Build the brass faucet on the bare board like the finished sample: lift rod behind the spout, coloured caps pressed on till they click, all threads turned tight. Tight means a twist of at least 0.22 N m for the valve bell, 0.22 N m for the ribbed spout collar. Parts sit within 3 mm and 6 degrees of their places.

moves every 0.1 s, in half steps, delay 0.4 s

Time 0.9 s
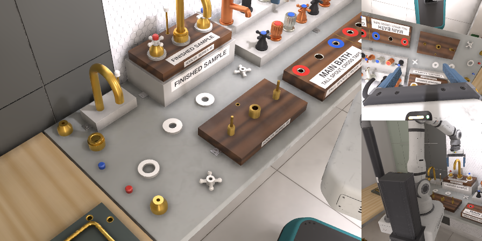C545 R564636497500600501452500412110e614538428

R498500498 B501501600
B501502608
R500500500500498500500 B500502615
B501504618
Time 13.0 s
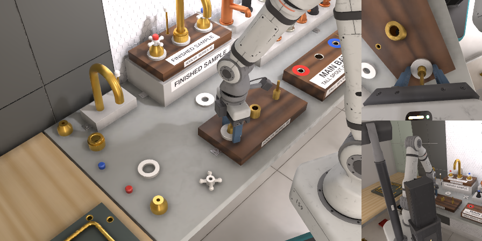C545 R533717452500600500535500406057e573581420

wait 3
R500474500
R494450501500502500504
R465446511500506500500
R436464527498512500500
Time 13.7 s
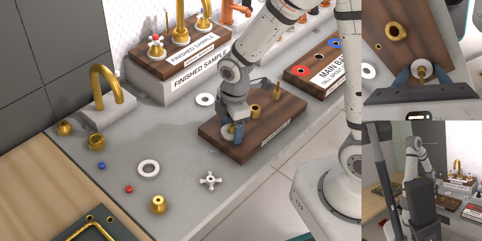C545 R533717452500600500535500406068e573581420

R427490556498518500500
R443508581500522500500
R465516599500522500500
R479518607500520500500
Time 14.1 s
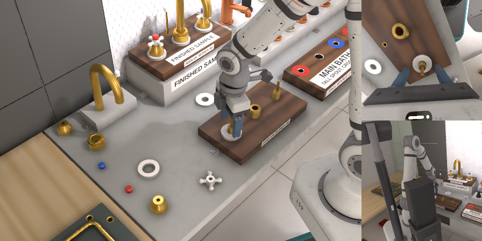C545 R530709453500600501533501406068e577579417

R487518609500520502500
R491518606502518502500
R493516586502514500500
R495512560502510500500
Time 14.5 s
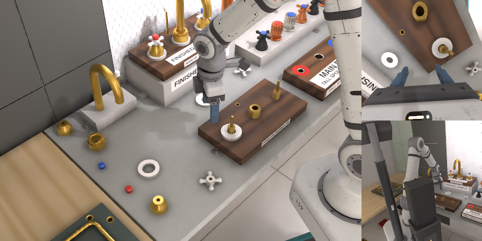C545 R518709468501600500519499402072e568584426

R497506532502506500500
hold
hold
R500498500500500500500
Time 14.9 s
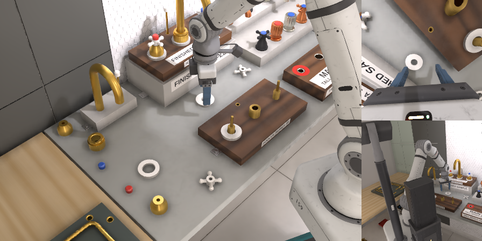C545 R516713488500600499507499400072e563591439

hold
hold
R502522500
R506544501
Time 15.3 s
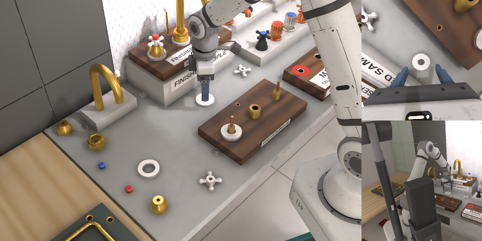C545 R516714493500600500504500400072e563593441

R506554502
R502548500
R500528500
R500512500
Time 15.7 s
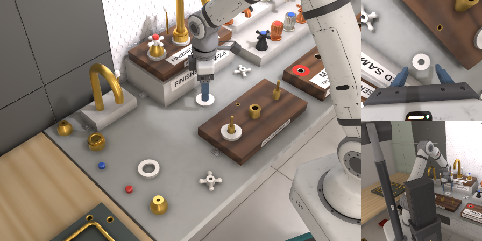C545 R516715493500600500504500400072e562594442

hold
R500498498500500500460
R500498500500500500460
R500500500500500500460
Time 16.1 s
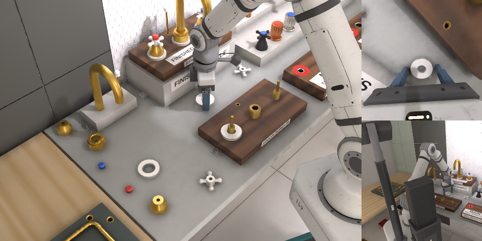C545 R516725493500600500504500400072e559598446

R500500500
hold
hold
R500500500500500500460
R500500500500500500460
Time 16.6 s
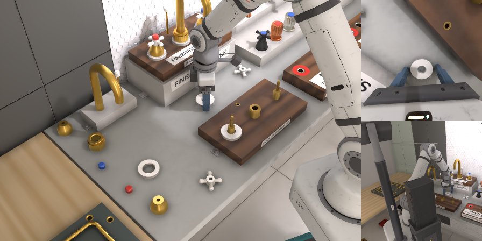C545 R516725493500600500504500400072e559598446

R500496500500500500490
R500476496500500500490
R503450488500500500490
R511434461
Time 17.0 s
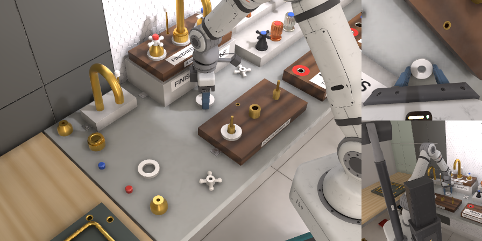C545 R516725493500600500504500400057e559598446

R522432436
R527432420
R533432420
R548430436
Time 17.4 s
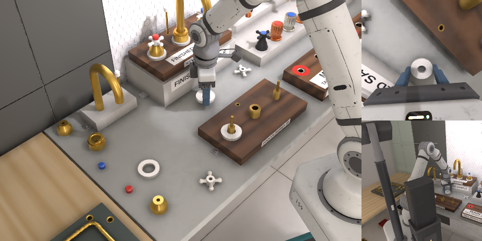C545 R517718491500600500504500400056e561595443

R562428455
R577432486
R585440511
R590448530
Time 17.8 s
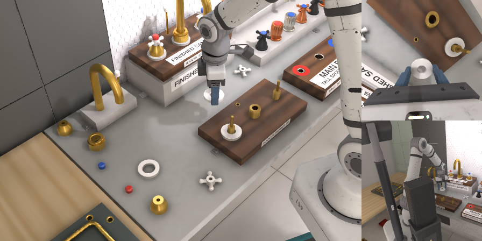C545 R523704476500600500504500400056e571584429

R591452538
R591454542
R593456542
R593472544
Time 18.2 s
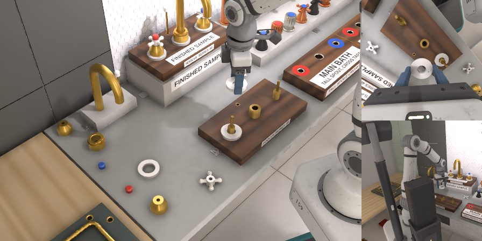C545 R539691474500600500504500400056e586577417

R589496542
R564542531
R533578517
R510584505
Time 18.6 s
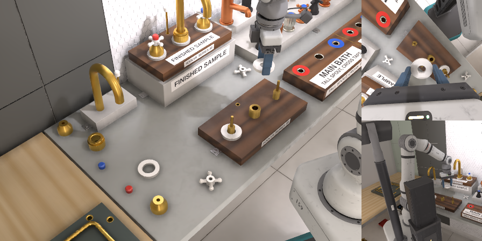C545 R558681482500600500504500400056e594575411

R502562502
R502532500
hold
hold
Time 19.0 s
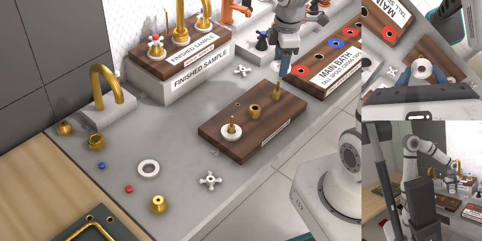C545 R569691487500600500504500400056e595576416

hold
R500518500
R502540502
R502556502
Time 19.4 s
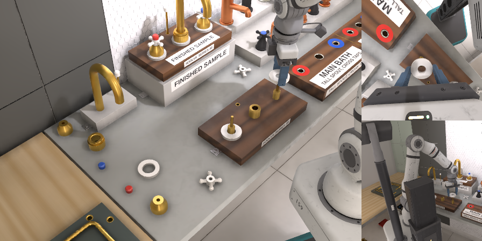C545 R569697487500600500504500400056e593578422

R500560502
R500556498
R500548498
R500536500
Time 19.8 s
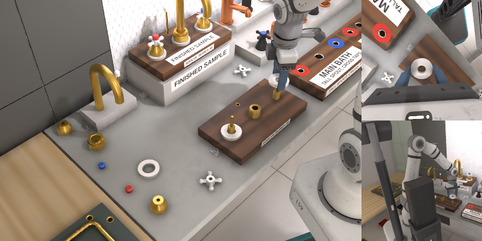C545 R569703488500600500504500400056e592578424

R500530500
R500518500
hold
hold
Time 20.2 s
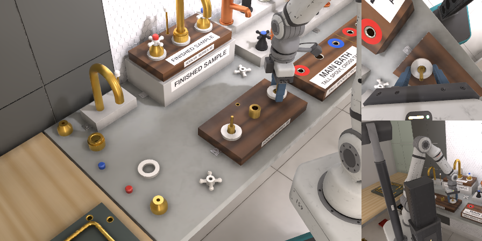C545 R569714488500600500504500400056e589581433

R500500500500500500511
hold
hold
hold
